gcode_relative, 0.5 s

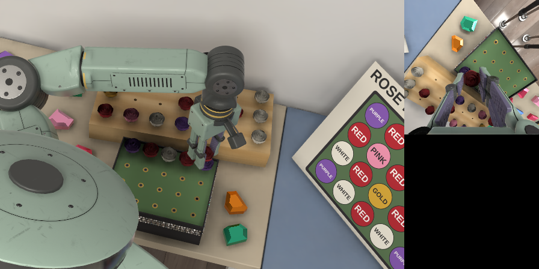R 610 -4 159, 1 1 -100, -92 39 -1, 31. Base. Camera -137 -300 1261, 56 23 -79, 54 -83 13

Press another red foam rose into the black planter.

G91 G1 X-9.5 Y-7.8 Z-21.7 A0.0 B-0.1 C-0.7 S23.1
